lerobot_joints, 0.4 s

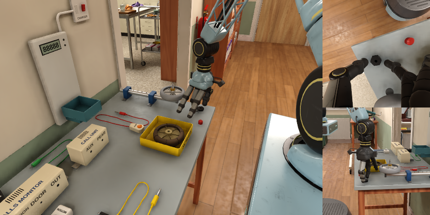R joints 67 48 20 109 -32 29 -99, 452 -483 33, -1 1 -100, 26 96 0, 44, tips 0 -35 176, 30 125 157, 0 33 178, -30 125 157. Torso joints 513. Camera 194 363 563, 42 -74 -53, -88 -48 -2
{"j1.pos": 66.7, "j2.pos": 48.1, "j3.pos": 20.2, "j4.pos": 108.7, "j5.pos": -32.1, "j6.pos": 29.5, "j7.pos": -98.7, "grip.pos": 29, "thumb_x.pos": 0.0, "thumb_y.pos": -34.7, "thumb_z.pos": 176.0, "index_x.pos": 30.3, "index_y.pos": 125.0, "index_z.pos": 156.7, "middle_x.pos": 0.0, "middle_y.pos": 32.5, "middle_z.pos": 177.9, "ring_x.pos": -30.3, "ring_y.pos": 124.8, "ring_z.pos": 156.6, "t1.pos": 512.6}

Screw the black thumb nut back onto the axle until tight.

{"j1.pos": 66.2, "j2.pos": 48.9, "j3.pos": 19.6, "j4.pos": 108.6, "j5.pos": -32.6, "j6.pos": 28.5, "j7.pos": -98.3, "grip.pos": 29, "thumb_x.pos": 0.0, "thumb_y.pos": -34.4, "thumb_z.pos": 176.1, "index_x.pos": 30.3, "index_y.pos": 125.3, "index_z.pos": 156.8, "middle_x.pos": 0.0, "middle_y.pos": 32.7, "middle_z.pos": 177.9, "ring_x.pos": -30.3, "ring_y.pos": 123.9, "ring_z.pos": 156.7, "t1.pos": 512.6}
